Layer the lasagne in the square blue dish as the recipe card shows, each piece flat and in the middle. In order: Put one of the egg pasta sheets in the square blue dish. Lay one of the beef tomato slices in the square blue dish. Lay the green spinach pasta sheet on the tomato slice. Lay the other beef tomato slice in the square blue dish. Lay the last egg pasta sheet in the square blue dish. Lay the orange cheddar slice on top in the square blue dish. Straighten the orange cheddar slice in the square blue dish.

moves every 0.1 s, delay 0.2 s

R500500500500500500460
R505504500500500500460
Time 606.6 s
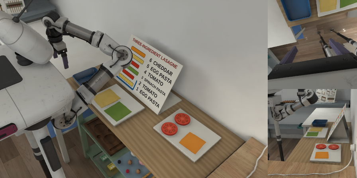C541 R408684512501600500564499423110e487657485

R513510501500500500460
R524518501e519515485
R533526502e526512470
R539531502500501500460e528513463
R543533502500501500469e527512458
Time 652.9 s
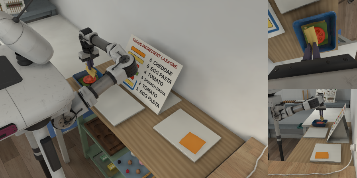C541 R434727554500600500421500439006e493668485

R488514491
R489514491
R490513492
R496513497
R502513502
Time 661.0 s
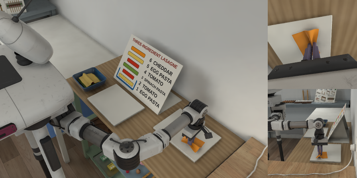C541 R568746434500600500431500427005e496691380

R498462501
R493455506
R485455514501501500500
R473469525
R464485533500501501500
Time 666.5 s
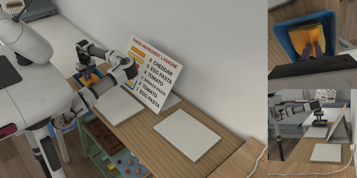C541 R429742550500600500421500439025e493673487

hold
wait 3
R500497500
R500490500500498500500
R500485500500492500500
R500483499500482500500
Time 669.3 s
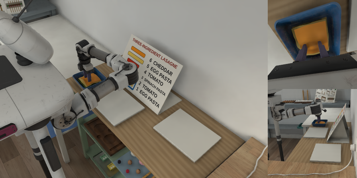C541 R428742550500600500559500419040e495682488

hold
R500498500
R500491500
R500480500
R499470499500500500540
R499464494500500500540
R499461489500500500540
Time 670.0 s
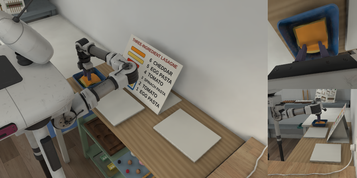C541 R429738550500600500559500419040e494680488

R499463484500500500540
R498468481500500501540
R499476482499500500540
R500484486499500500535
R499492492
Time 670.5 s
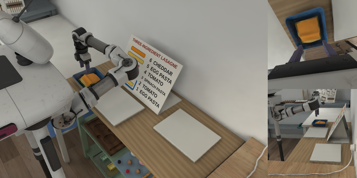C541 R428719543500600500559501419075e495670483

hold
R500500500
hold
hold
hold
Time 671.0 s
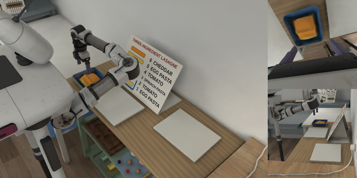C541 R428715540500600500559500419110e496668481

hold
hold
hold
hold
hold
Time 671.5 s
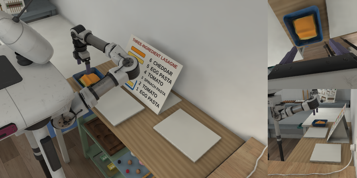C541 R428715540500600500559500419110e496668481

hold
hold
hold
hold
hold
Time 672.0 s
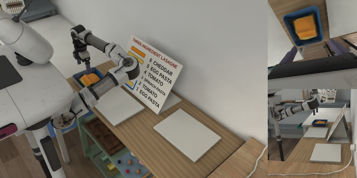C541 R428715540500600500559500419110e496668481

done
